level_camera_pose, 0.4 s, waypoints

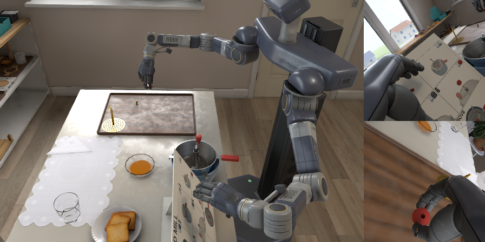R -157 861 1447, 0 100 1, -21 1 -98, 24, tips 15 27 124, 24 64 126, 6 66 125, -10 41 57, -22 41 52. L 115 771 611, -29 87 41, 70 48 -53, 96, tips 15 12 123, 21 -106 124, 4 -106 125, -13 -107 122, -28 -104 102. Base. Camera 992, 1 61 80, 100 -2 0
R461715612500600501479501402024t500500500i500500500m500500500r500500500l500500500 L529693403471587541570548447096t500500500i500500500m500500500r500500500l500500500 B500500500

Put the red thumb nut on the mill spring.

R468700594500600500508500400010t502518495i498490497m500493497r499501499 L529693403471587541570548448096
